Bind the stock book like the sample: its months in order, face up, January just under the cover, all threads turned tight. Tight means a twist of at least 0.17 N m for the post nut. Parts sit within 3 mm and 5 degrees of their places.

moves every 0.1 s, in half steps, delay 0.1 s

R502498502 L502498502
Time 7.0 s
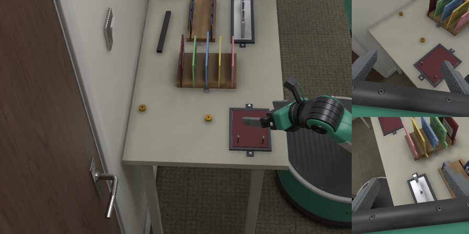C551 R552763638483565426404507528110e608793724 L546765474440559554576520562110e654786429

R502492502 L502492502
R502480502e498482498 L502478500e498480498
R502464500e500466498 L502462500e500464500
R502454500e500456500 L504454502e500454500
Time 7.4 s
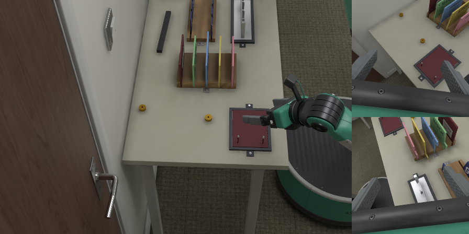C551 R552759638483565426404507528110e608789723 L546761474440559554576520562110e654781429

R504458502e500458500 L504458502e500456500
R502468502e502468500 L502466502e500464500
R502484502e502484500 Le500480500
hold
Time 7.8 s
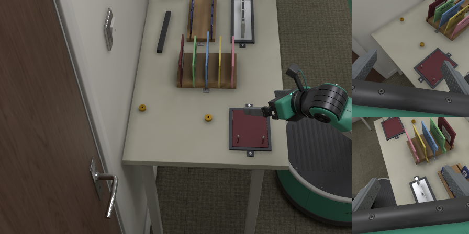C551 R552752638483565426404507528110e608783724 L546754474440559554576520562110e654775429

L502498500
hold
hold
hold
B499507500
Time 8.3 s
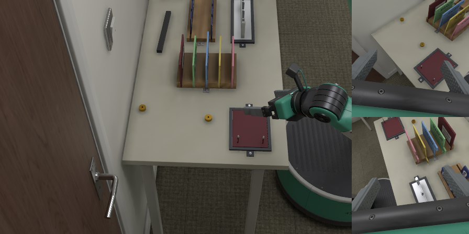C551 R552752638483565426404507528110e608783724 L546754474440559554576519562110e654775429

R502498500 B497520500
B495534499
B493546499
B491554499
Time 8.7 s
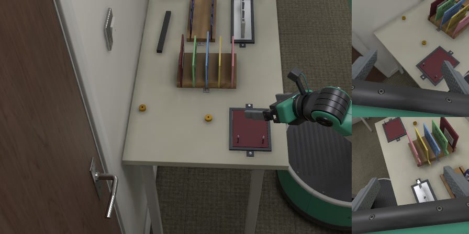C551 R552752631483565426404507528110e609783716 L547754467440560554576520562110e655775421

B490558498
B491557498
B492552499
B493543499
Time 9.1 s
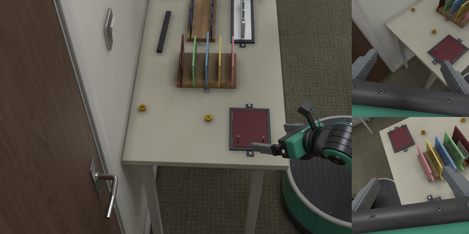C551 R556752603483565426404507529110e613783686 L549754439440559554576520562110e657775391

B495532499
B498518500
hold
hold
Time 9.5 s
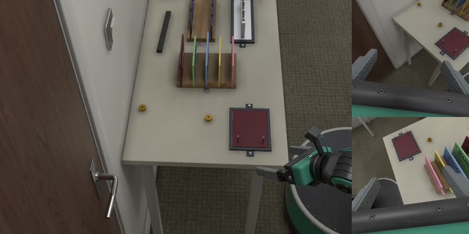C551 R557752591482566427404507529110e614783677 L550755427441559555576519562110e658774382

hold
hold
hold
hold
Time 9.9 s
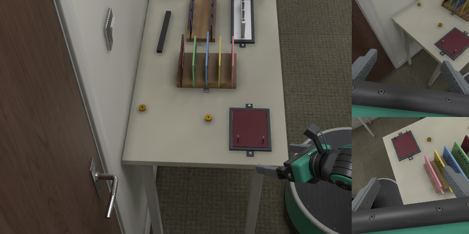C551 R557752592483565426404507529110e614783677 L550754428441559554576520562110e658775382

hold
hold
hold
hold
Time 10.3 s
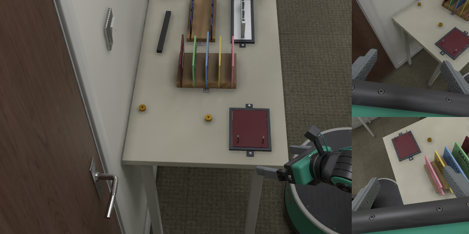C551 R557752591483565426404507529110e614783677 L550754428441559554576520562110e658775382

R504504494496502498460 L497500524506504504460
R505510486490504497460 L493504552514510505460
R507518480484506495460 L488506577521516509460
R509522473480508493460 L485506591527520510460
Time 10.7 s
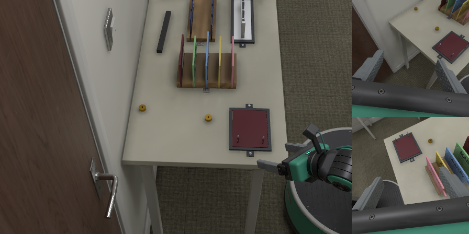C551 R557753590482563424405509530085e615784677 L549755433442555559578518560078e657775383

R508526469477508491460 L484506597529520512462
R508526467475508491477 L484508599529520512500
R508526467475508491500 L484510601527522510500e464508502
R508526467478510493500 L484510605525522511500
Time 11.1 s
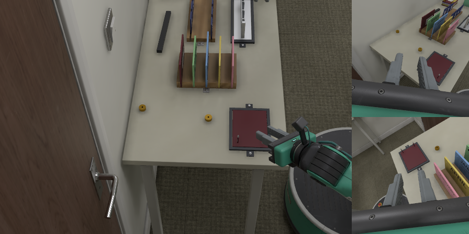C551 R559760582481549415408522533026e623797672 L544758456449534579586513550026e650779384

R508524469478510493500 L484514605521520509500
R508524469475508491500 L484518603516520507500
R508526469475508491500 L482520603510520503500e418538531
R508528467475508491500 L480522603506520502500
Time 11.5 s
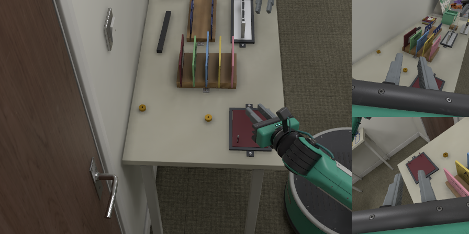C551 R560764576478537410412532534026e630804668 L541761476459521589591511539026e640781386

R508526469477508491500 L480526601500518500500
R508524469477510491500 L480530601494518498500
R508526469478510493500 L480532599490518497500
R508526469476508493500 L480536597484516497500
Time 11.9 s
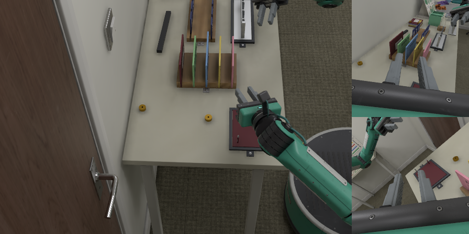C551 R561770569474522406416544533026e639814660 L536767498472521594596511526026e621790395

R506526470475508491500 L479538595478514495500
R506526470477510491500 L477540595474514493500
R508526471477510491500 L477542595471514492500
R508526471478508493500e551534439 L479544593469514492500
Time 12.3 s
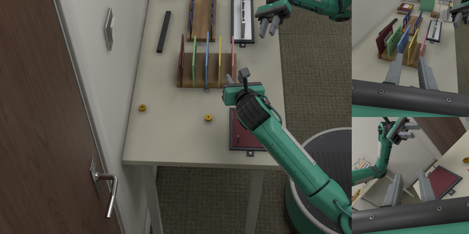C551 R562776562469506405422555530026e649823650 L531775518485535592599510513026e600792408

R508526469476508493500 L479542591469514492500
R508526469475508491500 L477542589469514492500
R508530471477508491500 L479544589469514492500
R507536474480508493500 L483544587474512493500
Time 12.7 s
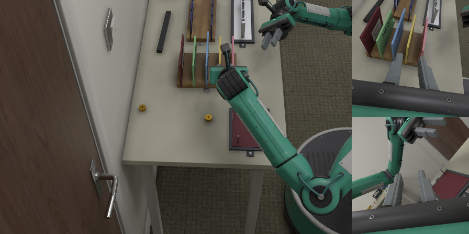C551 R563782555463491408427564523026e661830636 L526785539498556583600504500026e581789426

R505536484488506495500 L492542571484506497500
R504532494496502498500 L501534550492502498500
R504518498 L503520526
hold
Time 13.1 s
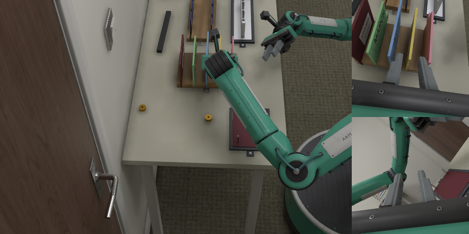C551 R564790552459483411430569520026e670832628 L523795555505567574600500493026e571787442

R502500500500500500500
hold
hold
hold
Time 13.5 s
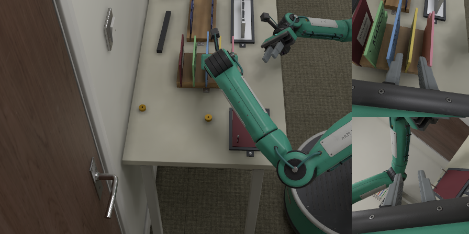C551 R564790552458483411430569519026e671832627 L523796555505567575600500494026e571788442

hold
hold
R502496498 L504496498
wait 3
L503512514
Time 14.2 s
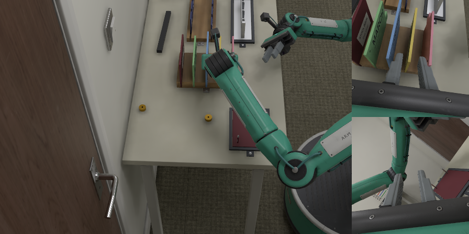C551 R564790552459483411430569520026e670832628 L524795555505567575600500494026e571788441

L504524528
R502500502 L506534538
L506538542e502524536
L504540542
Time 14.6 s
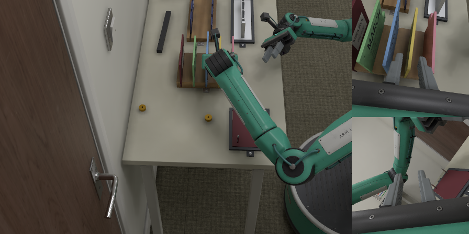C551 R564790552459483411430569519026e670832628 L524803562505567574600500494026e571791447

L505538544
R502500500 L506534538
L506528530
L503514518
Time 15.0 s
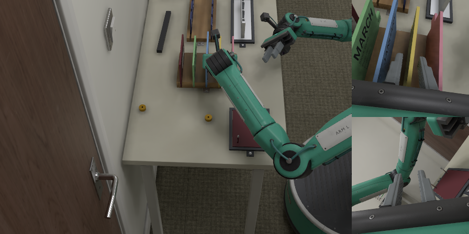C551 R564791552459483411430569519026e670832628 L525810570505567574600500494026e571794453

L502504506500502500500
hold
L502496498500500500474
hold
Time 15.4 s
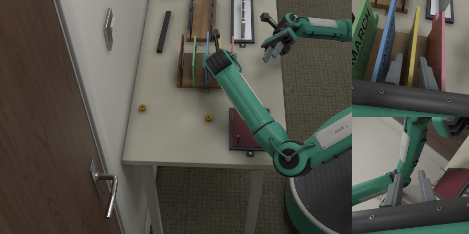C551 R564791552459483411430569519026e671832628 L525811572506567574600500493026e571795455

hold
hold
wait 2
R502500498 L502494500
L502472500
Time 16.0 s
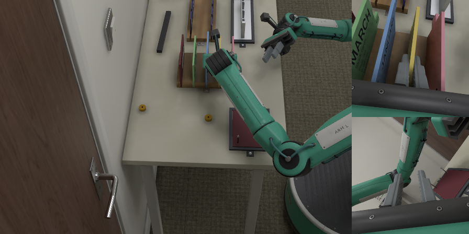C551 R564791552459483411430569519026e671832628 L525811572505567574600500493005e571795454

R504500500 L502442500
L502414498
L504396498
L504388496
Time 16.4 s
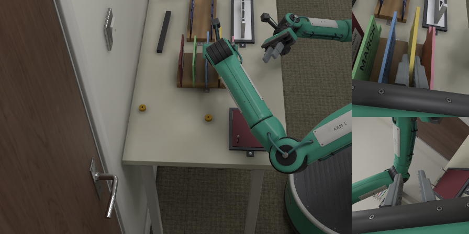C551 R564791552459483411430569519026e671832628 L525797571505567574600500493005e568790454

R502500500 L507394488502502496500
L518430459505502482500
L530468430506502470500
L535492414508504463500e531526446
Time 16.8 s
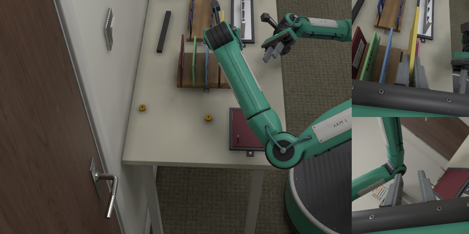C551 R564791552459483411430569519026e671832628 L527779566512565575599491492005e563781452

R502500498 L535504410508504463500e537532446
L535510412508504463500
L535510412506504462500
L535508412506504462500
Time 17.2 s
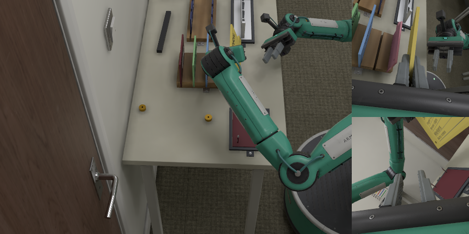C551 R564791552459483411430569519026e671832627 L535780547530555578593465489005e571787440

L535508412508504461500
L535508412508504461500
L533508414506504464500
L528506426506504470500
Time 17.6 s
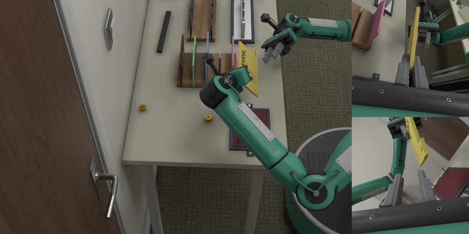C551 R564791552459483411430569520026e671832628 L542781528545540580579441484005e581791428

L523506445505504476500
L514504469501502486500
hold
hold
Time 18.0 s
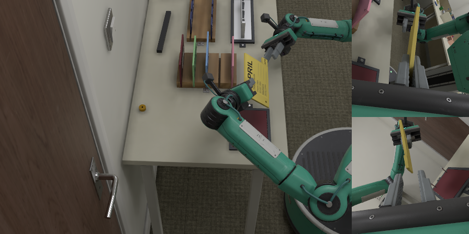C551 R564791552459483411430569520026e671832628 L545782517552531580570431481005e588793420

hold
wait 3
L502500502
hold
hold
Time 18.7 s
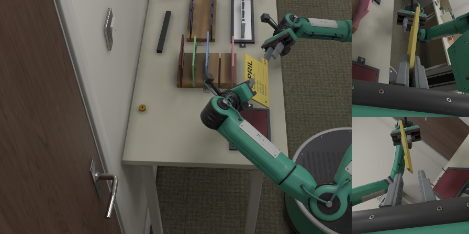C551 R564791552459483411430569520026e671832627 L545782518552531580570431481005e588793420

hold
R493490482500498500500
R484480463500496502500
R477480447
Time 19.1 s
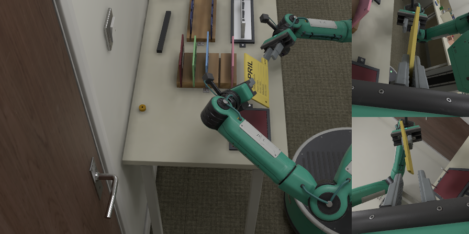C551 R563790549459483410430569519026e669832627 L546782518552531580570431481005e588793420

R475484441e452512461
R479486445
R484488457
R491494476
